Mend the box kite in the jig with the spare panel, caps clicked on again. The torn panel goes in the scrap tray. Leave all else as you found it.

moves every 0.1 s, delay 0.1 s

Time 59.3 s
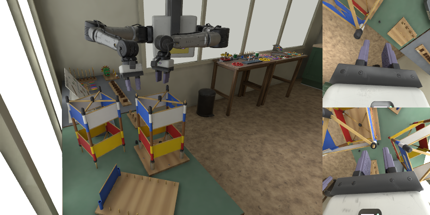C529 R468582438511594466409497460031e410529515 L501582462496600494419500558032e575536503

R524492451495512498500e547501474 L511497482503501498500
R524499450496510498500e552503476 L505501492
R524499450496509498500 L502500497
R522500453496509498500
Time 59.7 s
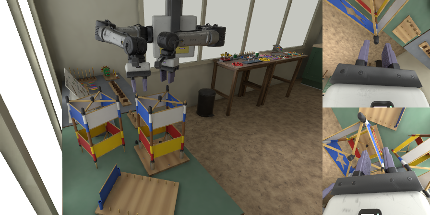C529 R477577420508591460403498475031e429529504 L506579453499600500420499559032e571536503

R521500458496508499500 L500500500
R516501467497506499500
R511501477498504499500
R505501487
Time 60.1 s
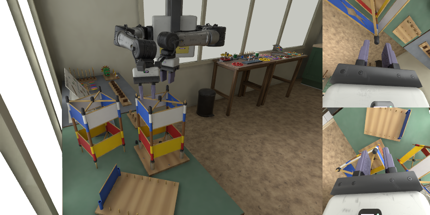C529 R486577400506589455401500488031e454535497 L506579453499600500420500559032e571536503

R502501495499501501500
hold
hold
hold
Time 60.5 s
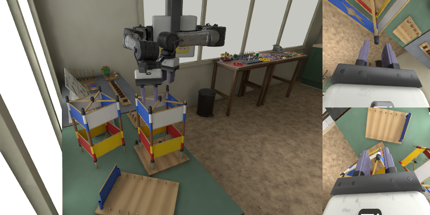C529 R488577396504588453400500490031e463537496 L506579453499600500420500559032e571536503

hold
hold
L500501501
hold
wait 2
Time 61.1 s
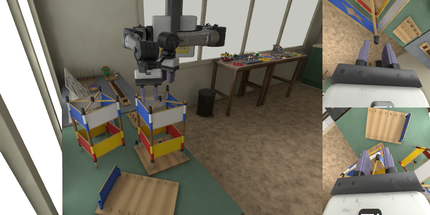C529 R488577396504588453400500490031e463537496 L506579453499600500420500559032e571536503

R499505500 L500505500
R499510500 L500510501
R500516500 L500515501500500499500
R501518500 L500518501
R500517500 L500516500
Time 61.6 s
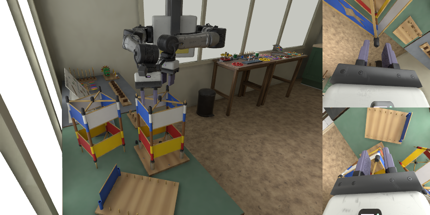C529 R487581396504588453400500490031e462539496 L506583454500600500420500559032e571538503

R499512500 L500512500
R500507500 L500507500
Le500497500
hold
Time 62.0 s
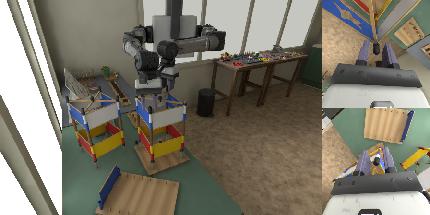C529 R487586396504588453400500490031e462542496 L506588454500600500420500559032e571541503

R500499500500500500468 L500499500500500500468
hold
hold
hold
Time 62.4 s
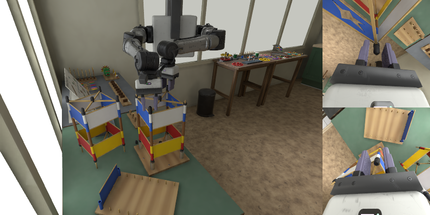C529 R487586396504588453400500490031e462542496 L506588454500600500420500559029e571540503

hold
hold
L499500500
L495500501
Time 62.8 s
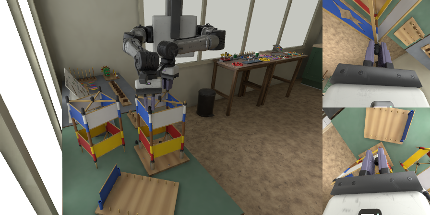C529 R487586396504588453400500490012e462542496 L506588454500600500420500559013e571540503

L491500503
L490499503
L490498503
L492495502
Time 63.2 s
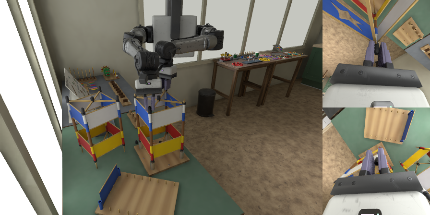C529 R487586396504588453400500490012e462542496 L503588455501600500419501559013e569540503

L493492502
L494489501
L494486501
L494483500
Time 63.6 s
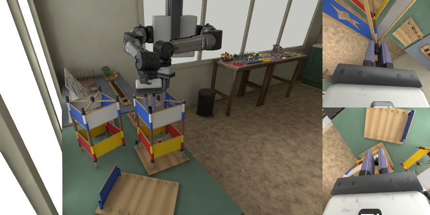C529 R488586397504588453400500490012e462541496 L502588455502600500419502559013e567540503

L496490501
L500496501
hold
L501499499
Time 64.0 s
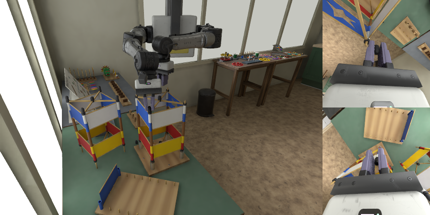C529 R487586396504588453400500490012e462542496 L500583456500600500420500559013e567538503

hold
R499500500
R495500501
R491500503
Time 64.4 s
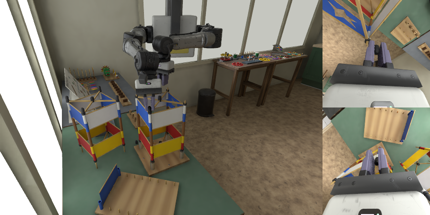C529 R487586396504588453400500490012e462542496 L501583455500600500420500559013e567537503

R489499504
R490498504500500500500
R491495502
R493492501
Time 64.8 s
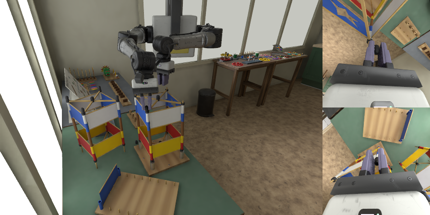C529 R484586398506588453401501490012e455541497 L501583456500600500419500559013e567537504

R493489500
R494486500
R494483499
R495488500
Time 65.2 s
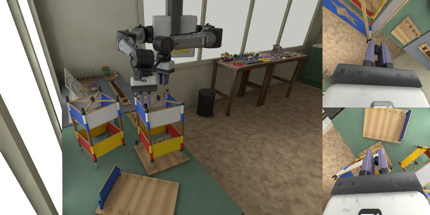C529 R483583398505588453400501490012e453539497 L501583455500600500420500559013e567537504

hold
R502499501
hold
hold
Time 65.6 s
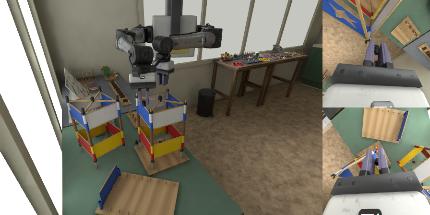C529 R482581398505588453400500490012e453538497 L501583456500600500420500559013e567537503

R498496505500498500500e490492501 L499494503500499500500
R495493512500497500500 L499490509500498500500
R487492523500496500500 L496490522500497500500
R482496535500495500500 L494493534501496500500
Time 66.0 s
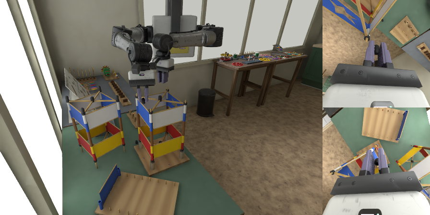C529 R481579402506588453401500487012e448535498 L500580458500600500418500558013e568536503

R477498544500495500500e438485522 L493499544501494500500e516495499
R475500549501494500500e440487526 L493507549501493500500e516497500
R475500551501493500500e444490529 L493520546500492500500
R475501551501493500500 L494532540501492500500
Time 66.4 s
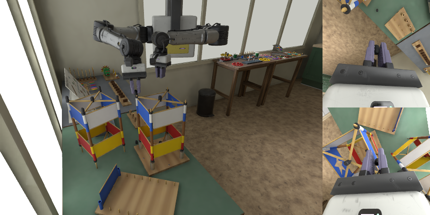C529 R471578421509588453402499479012e423529507 L498581477500600500414500550013e574534503

R475501551501493500500 L495542531501493500500
R475501551501493500500 L497548522501493500500
R476508549500492500500e459504536 L498551513500494500500
R477518546501491500500e463510535 L499552507500495500500
